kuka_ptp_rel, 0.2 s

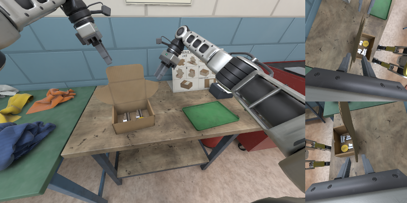R joints 89 22 -63 37 104 -100 -74, 594 -160 214, -8 57 -82, 100 8 -4, 34. L joints 110 3 -92 26 119 -100 -57, 583 56 314, -2 -34 -94, -100 -7 5, 34. Torso joints 412. Base. Head -13 39. Camera 123 -20 446, 75 -18 -63, -23 -97 0

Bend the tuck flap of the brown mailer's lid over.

R: PTP_REL {A1 -0.39, A2 1.41, A3 0.32, A4 1.95, A5 0.03, A6 0.27, A7 1.19}
L: PTP_REL {A1 -0.17, A2 -0.71, A3 0.34, A4 -0.66, A5 -0.03, A6 0.06, A7 -0.27}
SET_base({forward 0.2, left 0.0, turn_left -0.05})
